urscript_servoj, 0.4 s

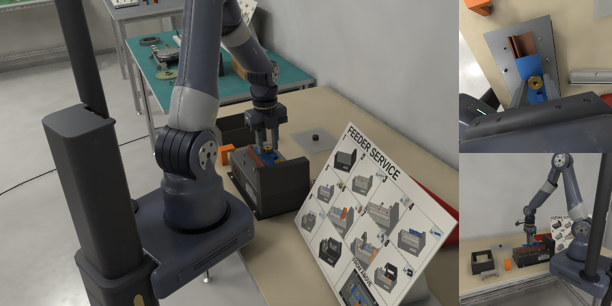R joints -15 28 111 0 41 -55, 392 90 973, 0 0 -100, 94 -34 0, 35. Torso joints 582. Base. Camera -449 -792 1629, 54 69 -48, 75 -66 -10
servoj([-0.2617, 0.4957, 1.9366, 0.0034, 0.7073, -0.9661])
rq_move(175)
set_torso([0.582])
set_base([0.000, 0.000, 0.0000])

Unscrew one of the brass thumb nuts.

servoj([-0.2647, 0.4962, 1.9352, -0.0014, 0.7087, -0.0069])
